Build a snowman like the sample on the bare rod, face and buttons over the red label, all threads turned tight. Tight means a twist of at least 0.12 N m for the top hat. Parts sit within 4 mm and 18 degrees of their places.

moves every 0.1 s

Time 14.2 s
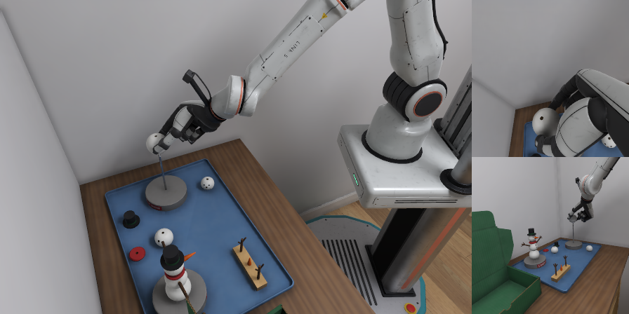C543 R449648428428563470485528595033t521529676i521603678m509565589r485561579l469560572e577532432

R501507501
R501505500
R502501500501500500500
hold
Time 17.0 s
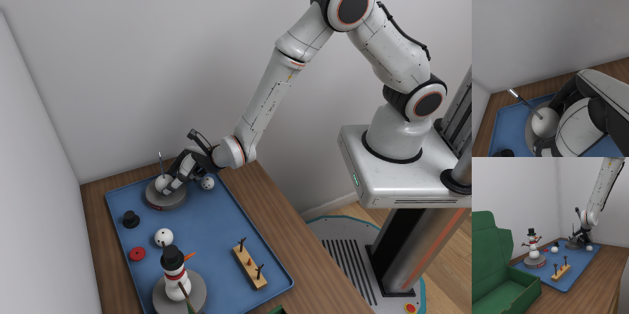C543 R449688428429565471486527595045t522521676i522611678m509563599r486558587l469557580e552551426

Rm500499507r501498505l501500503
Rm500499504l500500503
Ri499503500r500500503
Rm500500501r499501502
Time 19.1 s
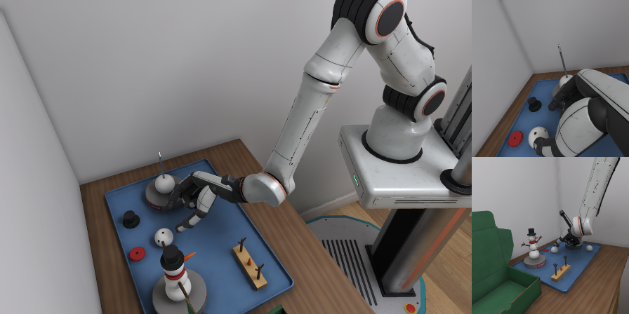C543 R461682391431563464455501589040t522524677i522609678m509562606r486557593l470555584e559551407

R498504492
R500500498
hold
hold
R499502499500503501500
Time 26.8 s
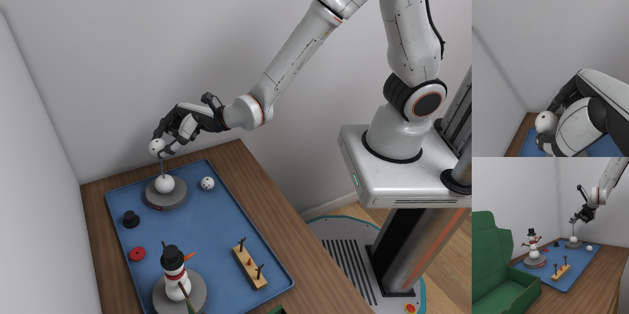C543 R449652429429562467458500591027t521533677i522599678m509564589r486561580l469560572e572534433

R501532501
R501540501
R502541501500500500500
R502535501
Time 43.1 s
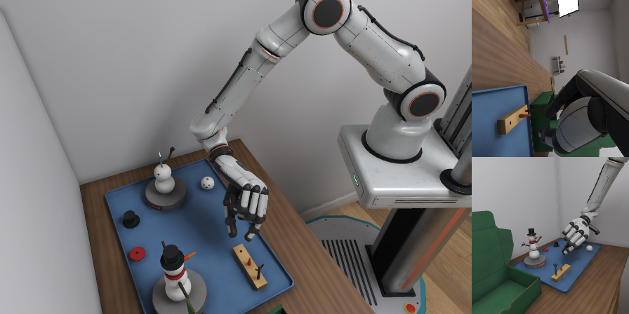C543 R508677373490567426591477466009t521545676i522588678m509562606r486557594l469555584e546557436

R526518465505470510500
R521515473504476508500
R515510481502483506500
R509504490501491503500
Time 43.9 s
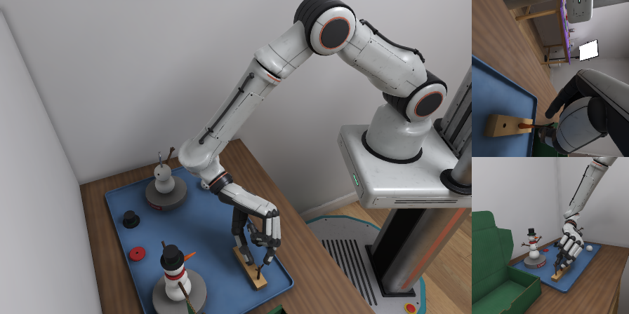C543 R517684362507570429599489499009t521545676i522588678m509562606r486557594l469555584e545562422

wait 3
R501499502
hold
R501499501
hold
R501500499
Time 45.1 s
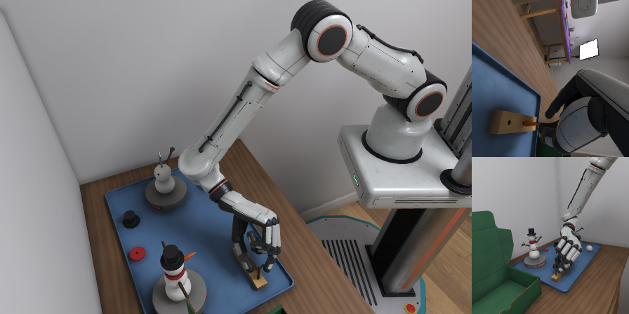C543 R517688359508570429599488499009t521545676i522588678m509562606r486557594l469555584e543565419

R502504495500501501500
hold
R501499502
Rt500503500i500497500
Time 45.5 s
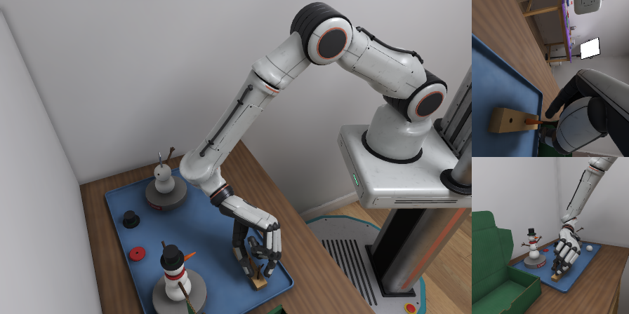C543 R517689357506570429599489498009t521545676i522588678m509562606r486557594l469555584e543565419

Rt500505500i500495500
Ri500495500
Rt500504500i500494500
Rt500504500i501494500
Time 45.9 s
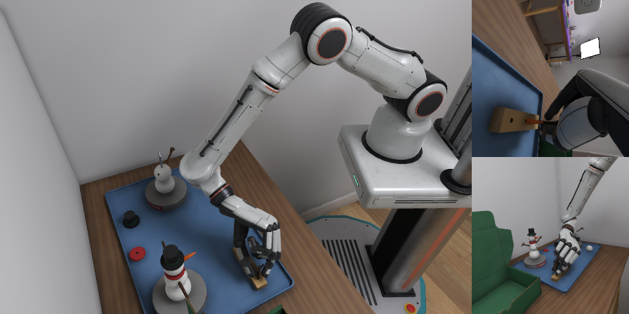C543 R517690357506570429599489498001t521550676i522582678m509562606r486557594l469555584e543566419

Rt500504500i501494500
Rt500504500i501494500
Rt500501500i500498500
Rt501503499i501496498m500500499r500500499
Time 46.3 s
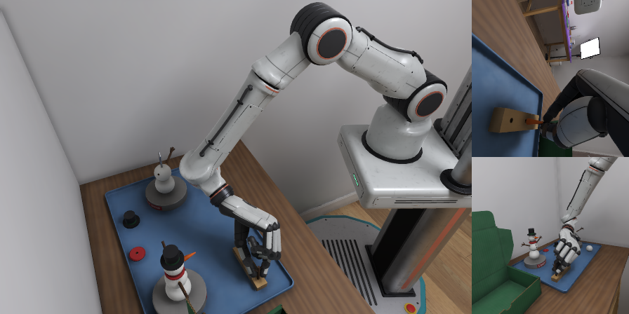C543 R517689357506570429599489498000t521552677i523577679m509562606r486557594l469555584e543566419

Rt501507498i501492497m500500496r500501496l501501497
Rt501510497i501490496m500499495r500500496l501501496
Rm500500495r500500496l502501496
Rt501510497i502490497m500500495r500500496l501501496
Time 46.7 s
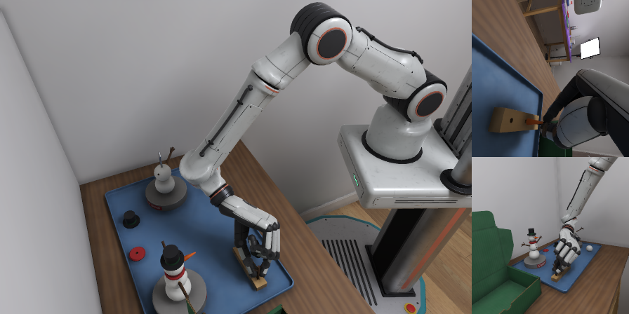C543 R517690357506570429599489498000t521553676i523576678m509561601r486557590l470556581e543566419

Rm500500495r500500496
Rm500500496r500501496l500501497
Rm500500496r500501496l500501497
R501498501m500500496r500501496l500501497
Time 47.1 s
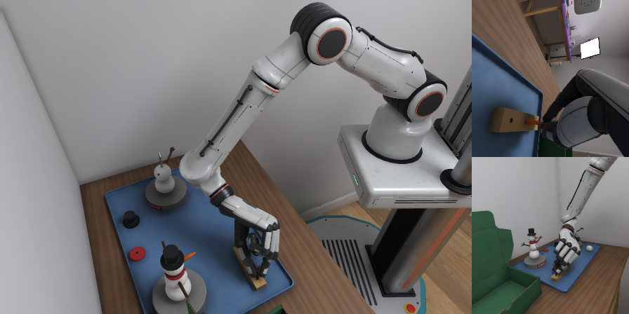C543 R517690357506570429599489498000t521553676i524576678m509562595r486558585l470558576e543566419

R501493501m500500496r499501496l500501497
R501487501
R500482501t502510497m500501497r499502498l500501498
R497479503499503501500
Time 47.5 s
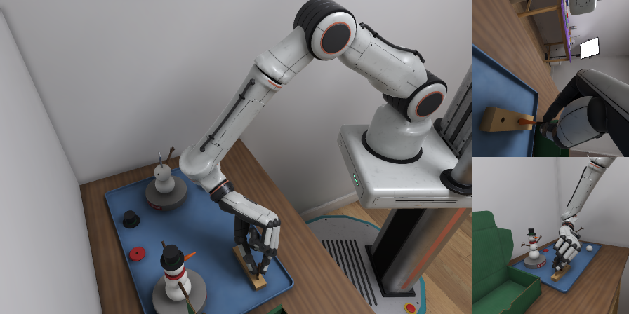C543 R517685357506570429599489498000t521553676i524575678m509562591r486559581l469559573e545562419

R489480511497513504500m500502498r500502499
R482482518495523508500
R476485522494530511500
R472487523495533513500
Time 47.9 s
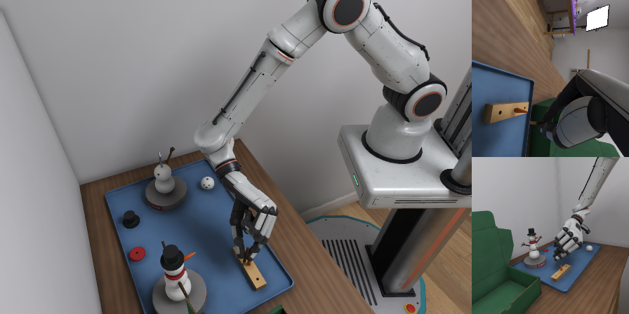C543 R508677363476565428595499468000t521553676i524576678m509564589r486560580l469559573e552551428

R470487524497535515500
R469487523499535515500
R470488521502533515500
R471489519503531514500
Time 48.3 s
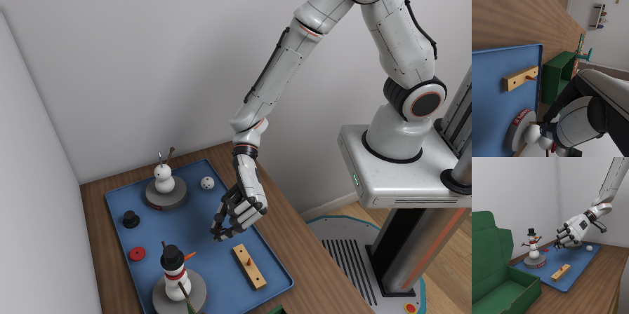C543 R491672374431554451565516425000t521553676i524576678m509564589r486560580l469559573e564539434

R473489517504528512500
R474490516505526511500
R476491513506524509500
R479492512506522508500
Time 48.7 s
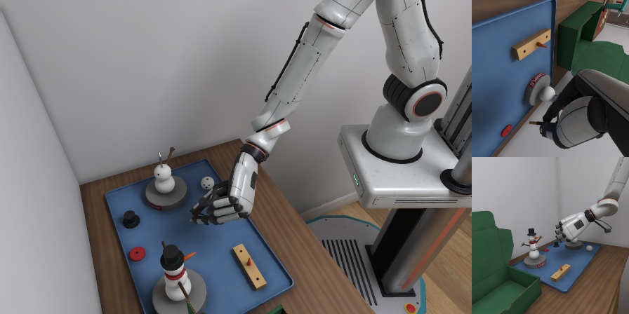C543 R478668383411544487528529409000t521553676i524576678m509564589r486560580l469559573e571535430

R479491511506520507500
R480492510506519507500
R480492508506517506500
R481493508507517505500
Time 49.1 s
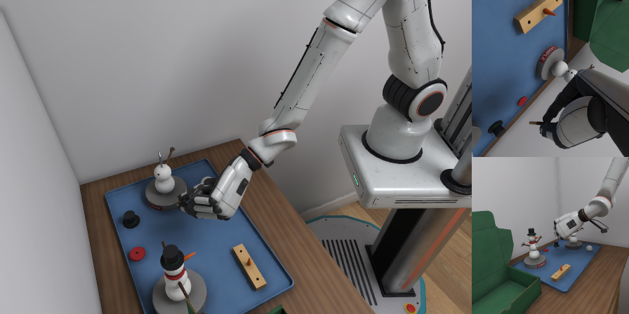C543 R468664389408535516499539408000t521553676i524576678m509564589r486560580l469559573e573535425

R482494508507516504500
R483495507506516504500
R483496507506516503500
R483497506507515503500
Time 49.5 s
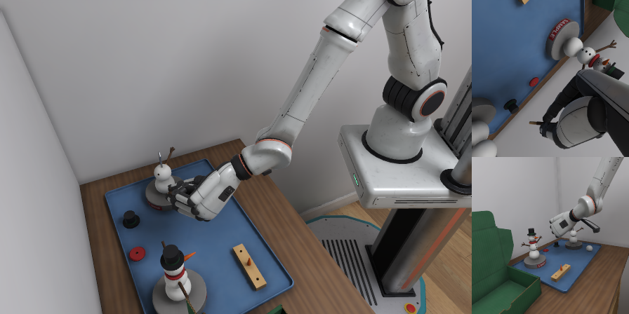C543 R461662395413528541475547415000t521553676i524576678m509564589r486560580l469559573e572537419

R482497506507516503500
R483499507507516502500
R483500507508517501500
R482500507508518500500
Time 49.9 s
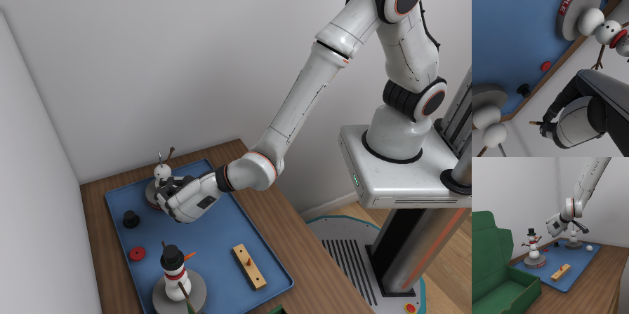C543 R453662400425520563455555430000t521553676i524576678m509564589r486560580l469559573e566543412

R481502507508519500500
R480504508509519499500t503510497i501491497r500501499
R481506508509519498500
R483506507508519498500
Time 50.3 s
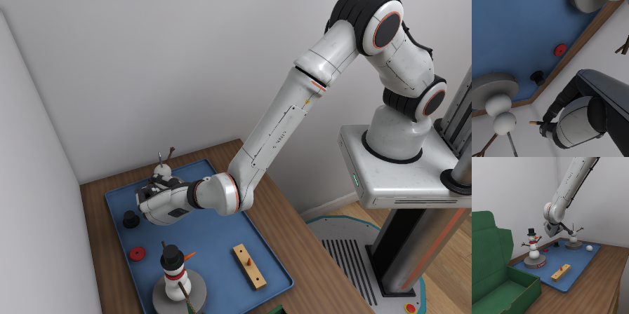C543 R446663405447512584440564453000t522553676i524576678m509564589r486561580l469559572e557556403

R486506507507517498500
R489506507505513497500
R495507511503508498500
R501507514502504500500
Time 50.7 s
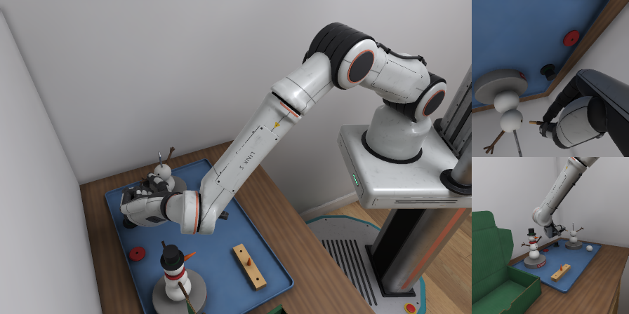C543 R442666409466507594435570471000t522553676i523576678m509564589r486561580l469559572e549569399

R503505510
hold
hold
hold
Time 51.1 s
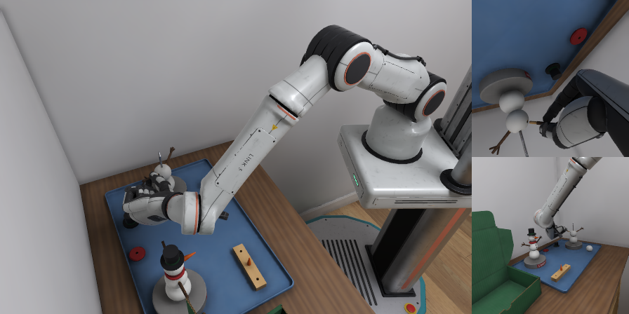C543 R442668411467506594434570472000t522553676i523576678m509564589r486561580l469559572e549569400

R501500501501499500500
R501502502501498500500
R502502503501498500500
R503501505
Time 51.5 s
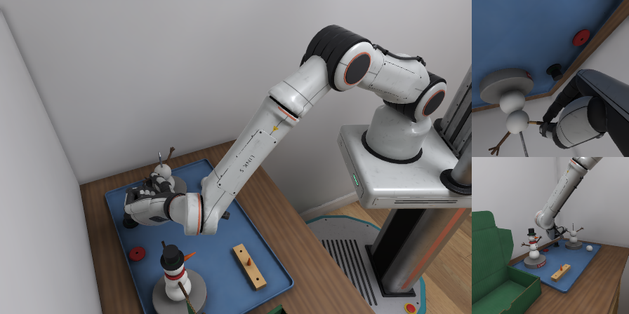C543 R442669412465505594435570472000t522553676i523576678m509564589r486561580l469559572e549569400

R503501505
R502501505
hold
hold
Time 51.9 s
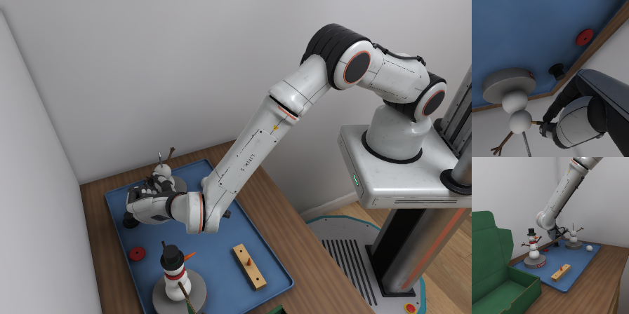C543 R443669413465505594435570472000t522553676i523576678m509564589r486561580l469559572e549569400

R501499501
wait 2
R502501504
R503502506
R504501506500499501500
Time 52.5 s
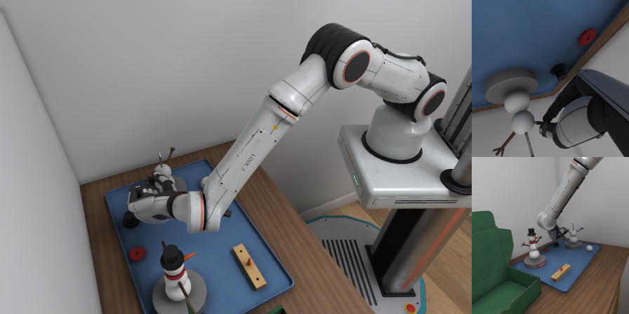C543 R443670414465505593435570472000t522553676i523576678m509564589r486561580l469559572e549569401

R504500503500497500500
R504500502500496500500
R504499501500496500500
R504499501500496500500
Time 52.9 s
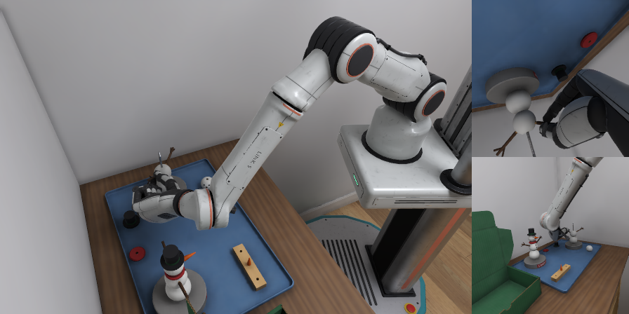C543 R445670415459504591436570468000t522553676i523576678m509564589r486561580l469559572e550566402

R504499501499495500500
R504499501500495500500
R503498501500496500500
R503499501500496500500
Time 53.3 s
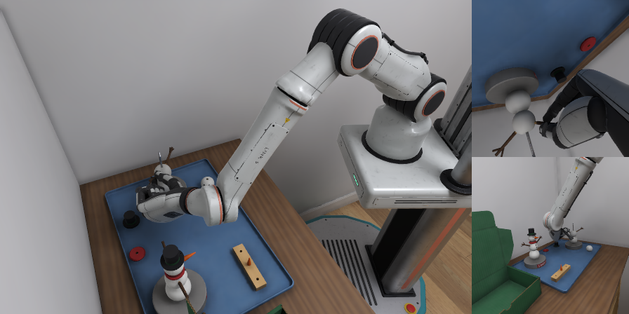C543 R445670414453505588439570464000t522553676i523576678m509564589r486561580l469559572e551563403

R504499502500495500500
R504499502500495500500
R504499502500495500500
R504500501500495500500
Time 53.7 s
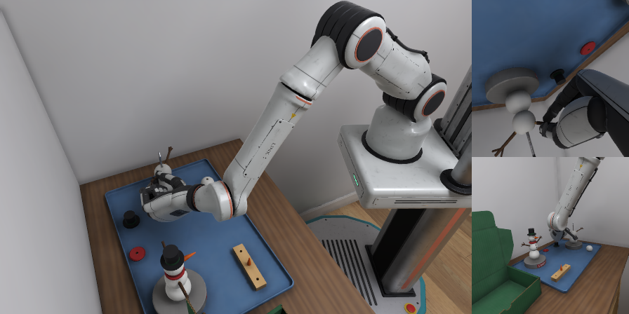C543 R446671415446505584442570459000t522553676i523576678m509564589r486561580l469559572e553560404

R504499501500495500500
R504498502499495500500
R504499502499495500500
R503499502500496501500
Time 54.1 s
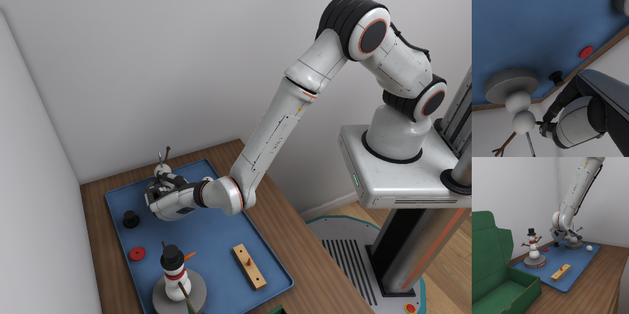C543 R447670414440505580445570454000t522553676i523576678m509564589r486561580l469559572e554557406

R503499502500496500500
R504499502500495500500
R504499502500495500500
R504499502500496500500
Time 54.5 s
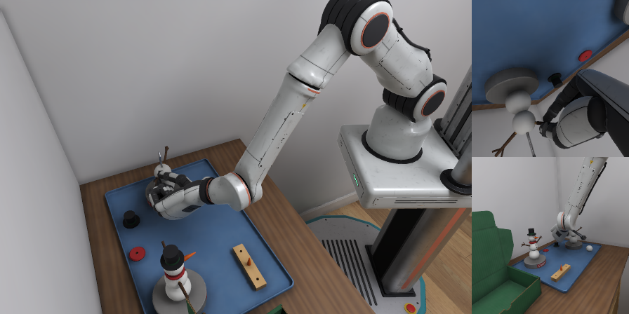C543 R448670415435505576448570451000t522553676i523576678m509564589r486561580l469559572e555555408

R503499502500496500500
R504499502500496500500
R504499502500495500500
R504499502500495500500
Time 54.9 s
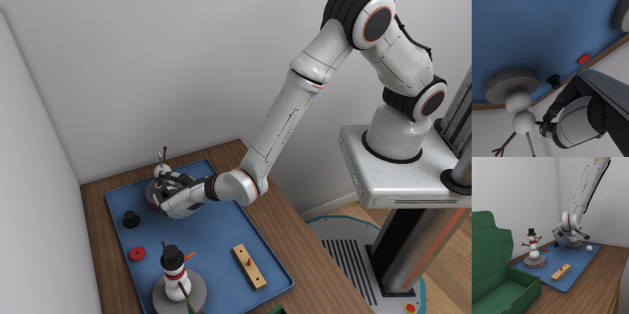C543 R449670415429505571452570447000t522553676i523576678m509564589r486561580l469559572e556553409

R503499502500496500500
R503499502500496500500
R503499503500496500500
R504499503500496500500
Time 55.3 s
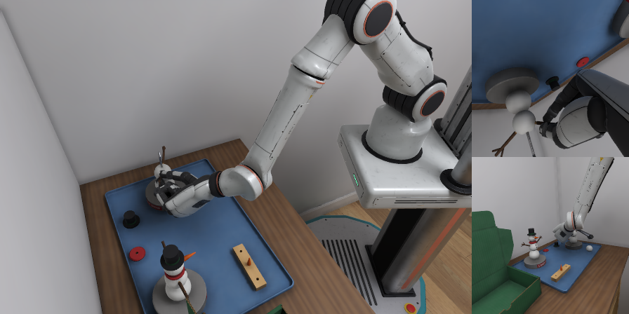C543 R450670415425505566455570445000t522553676i523576678m509564589r486561580l469559572e557551411

R503499502499496500500
R503499502500496500500
R503499502500496501500
R504499502500496501500
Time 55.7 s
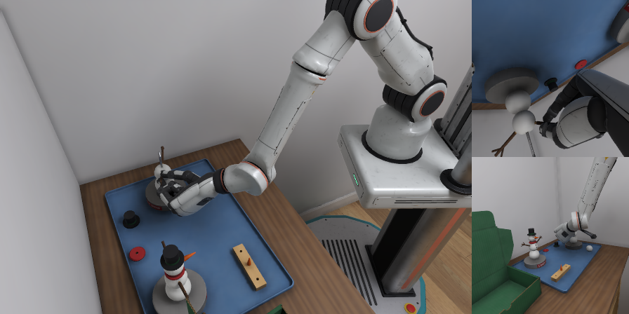C543 R451671415421505561459570442000t522553676i523576678m509564589r486561580l469559572e558550413

R503499503500496500500
R503499503500496500500
R503499503500496500500
R503498502500495500500
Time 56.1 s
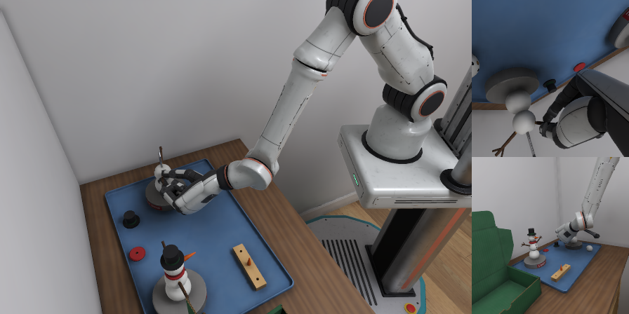C543 R452670415417505556463570439000t522553676i523576679m509564589r486561580l469559572e558549415

R503499502499496500500
R503499503500496500500
R503499503500496500500
R503499503500496500500
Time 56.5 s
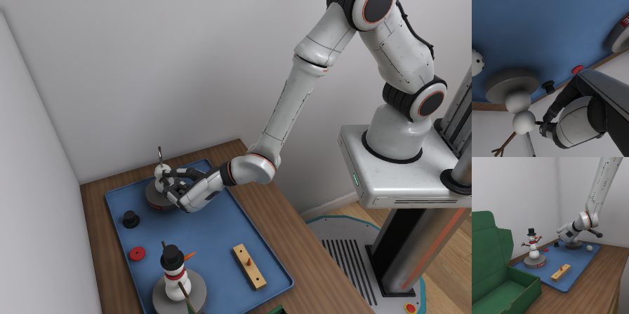C543 R453671416414505551467570437000t522553676i523576678m509564589r486561580l469559572e558547417

R503499502500496500500
R503499502500496500500
R503499503500496500500
R503499503500496500500
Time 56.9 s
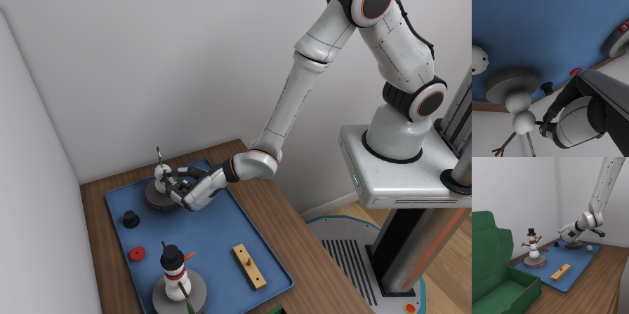C543 R453671416411505546471570435000t522553676i523576679m509564589r486561580l469559572e559547420

R503499503500496501500
R503499502500495501500
R503499503500495500500
R503499503500496500500
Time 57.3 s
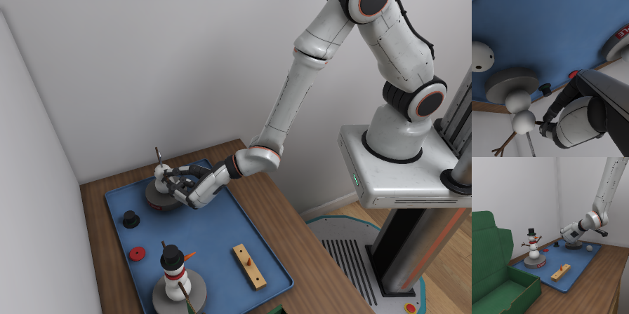C543 R454670417408505539475570433000t522553676i523576679m509564589r486561580l469559572e559546422

R503499503499496500500
R503499502500496500500
R503499503500496500500
R502499503500496500500
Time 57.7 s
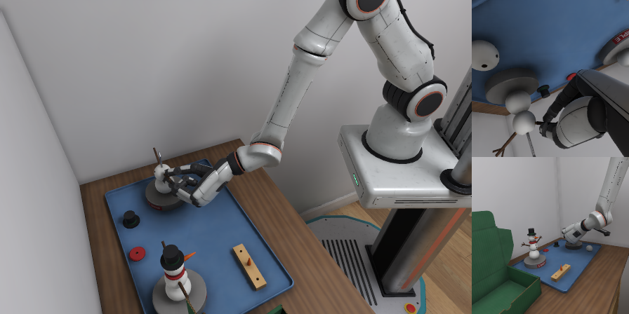C543 R455671417406505534479570431000t522553676i523576679m509564589r486561580l469559572e559545425

R502498503500496500500
R502499503500496500500t501510497
R503499503500496500500
R503499503500496500500
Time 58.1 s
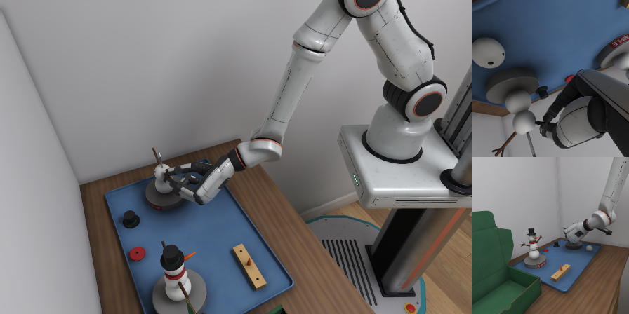C543 R456670417404505528484570430000t521554676i523576679m509564589r486561580l469559572e559545427

R503499503500496500500
R503499503500496501500
R502499503500496501500
R502500503500496500500
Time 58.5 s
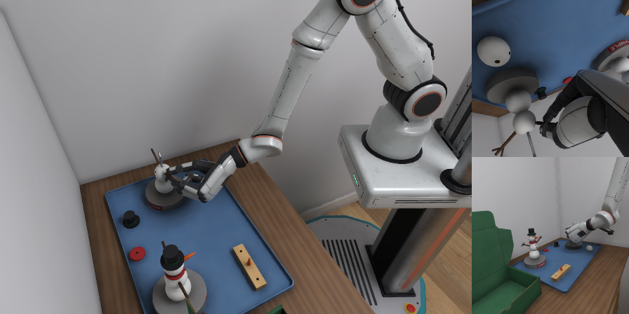C543 R456671418403505522487570429000t521554676i523576679m509564589r486561580l469559572e558544430

R502499502500496500500
R502499503500496500500
R502499503499495500500
R502499503499495500500
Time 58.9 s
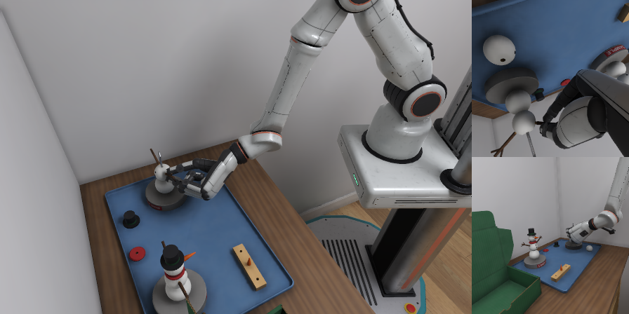C543 R457671418401505515492569428000t521554676i523576679m509564589r486561580l469559572e558544433

R502499503500496500500
R503499503500496500500
R503499503500496500500
R502499503500496500500
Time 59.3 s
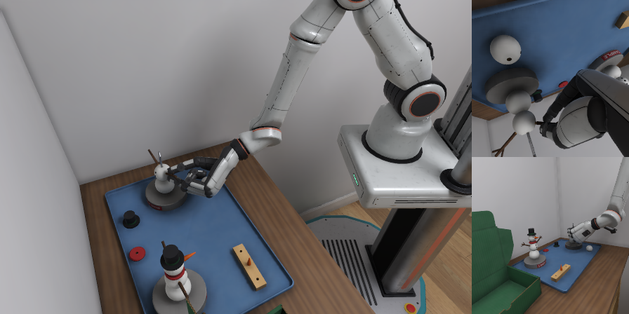C543 R457671419401505509497569428000t521554676i523576679m509564589r486561580l469559572e558544436

R502499503500496500500
R502499503500496500500
R502499503500496501500
R501499503500496501500
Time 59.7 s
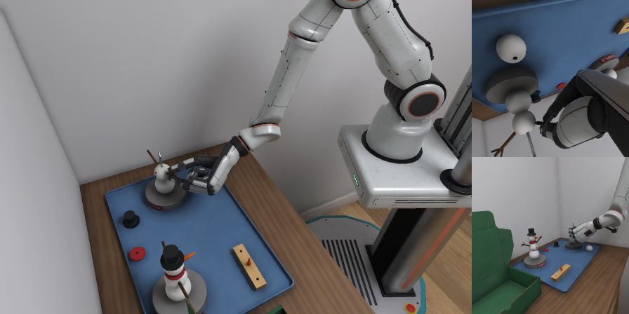C543 R458671420400505503501569428000t521554676i523576679m509564589r486561580l469559572e558544439

R502499503500496500500
R502499503500495500500
R502499503500496500500
R501499503500496500500
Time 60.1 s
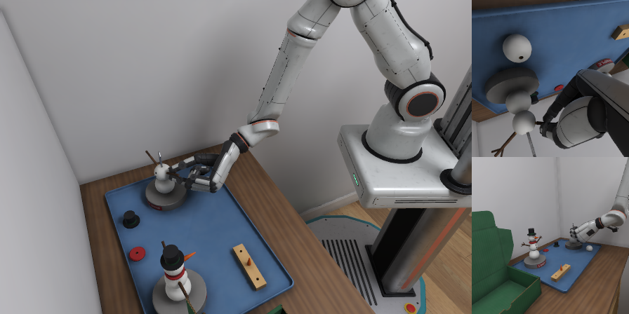C543 R458671420400505497506569428000t521554676i523576679m509564589r486561580l469559572e557544442

R501499502500497500500
R501499502500498500500
hold
hold
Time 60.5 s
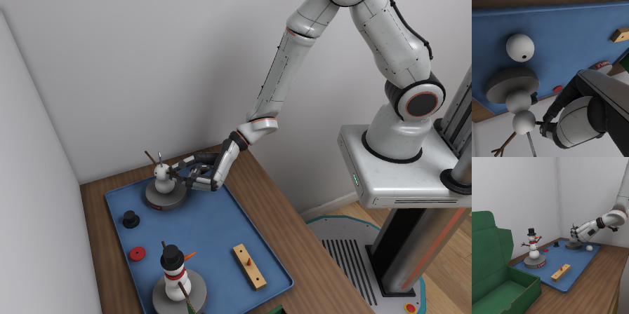C543 R458671421400505494508569428000t521554676i523576679m509564589r486561580l469559572e557545443

R502499501500498500500
R502499502500497500500
R501499504500496500500
R501499504500495500500
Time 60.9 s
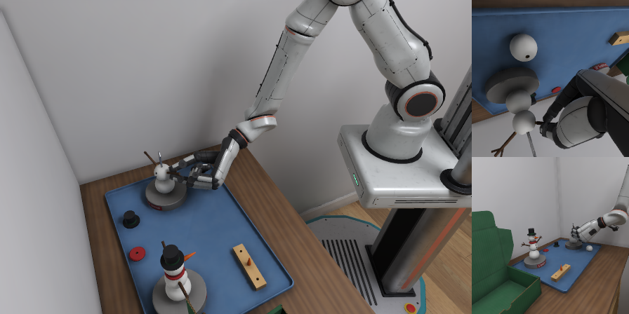C543 R459670421401505489512569429000t521554676i523576679m509564589r486561580l469559572e557545445

R501500502500498500500
R500500500500502500500
R500500499500503500500
hold
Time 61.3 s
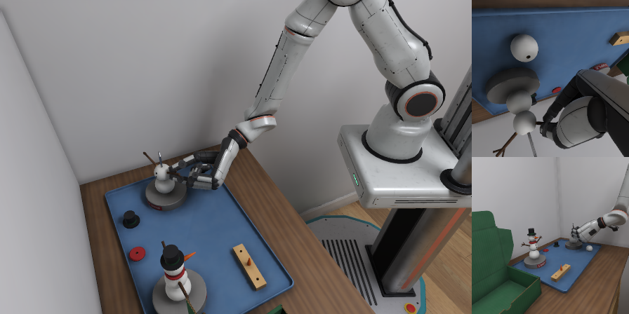C543 R458671421401505490511569429000t521554676i523576679m509564589r486561580l469559572e557545445

hold
hold
Rt502505499i501495499
Rt499500500i500499500
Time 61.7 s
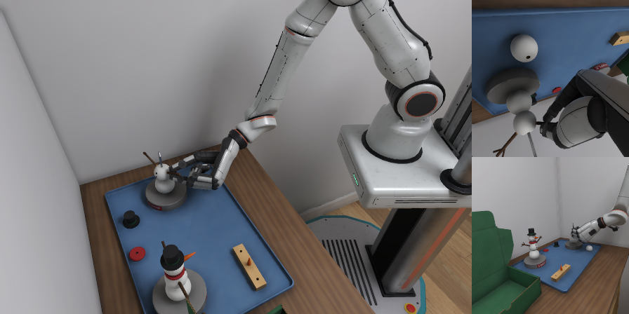C543 R458671421401505490511569429000t521553676i523576679m509564589r486561580l469559572e557545445

Rt500499500i500501500
Rt500498500i500501500
Rt501498500i500502500
Rt501497500i500503500
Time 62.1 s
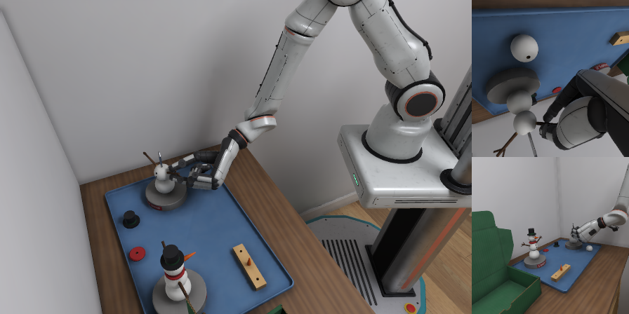C543 R458671421401505490511569429000t521551677i523578679m509564589r486561580l469559572e557545445

Rt501494500i499509499m500499506r500497504l501498504
Rt500496500r500495505l500498504
Rt500498500m500498511r500498508l501497508
Ri499502500m500500506r500499505
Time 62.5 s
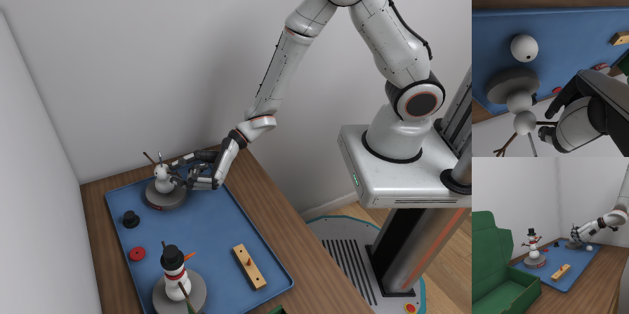C543 R458671421401505490511569429006t521546677i523586678m509562598r486557587l469556579e557545445

Rm499502505r500500504l500500504
Rm500500503r500500503l500500503
Rm500500503r500500503
Rm500500503r500500503l501500502
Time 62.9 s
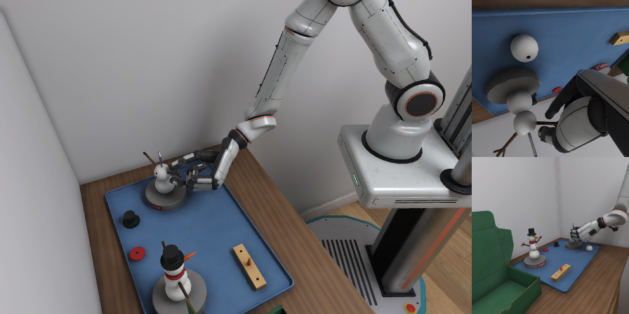C543 R458671421401505490511569429007t521546677i522586678m509563602r486557591l469556583e557545445

Rm500500503r500500503l501500502
R504499501
R511498501
R521498502
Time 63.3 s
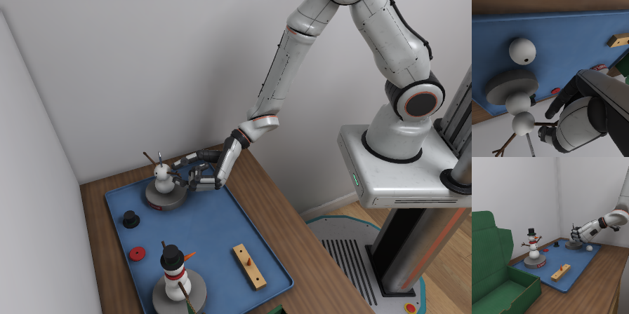C543 R461671421401505490511569429006t521546677i522586678m509562605r486557593l470556585e558544445

R529498503
R530498504
R524498503500500501500
R515498502
